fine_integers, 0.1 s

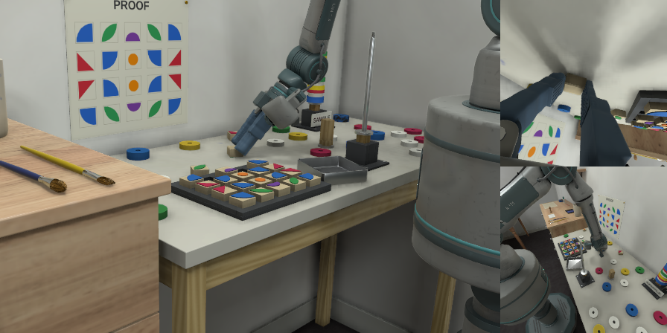R 619 -20 25, 38 47 -79, -78 63 0, 32. Base. Camera -150 1013 348, 56 -78 -28, -80 -59 4
61869,-1983,2457,-10923,22785,3713,3170,0,0,0

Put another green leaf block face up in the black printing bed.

61892,-2065,3509,-10930,22772,3696,80,9,-14,-2
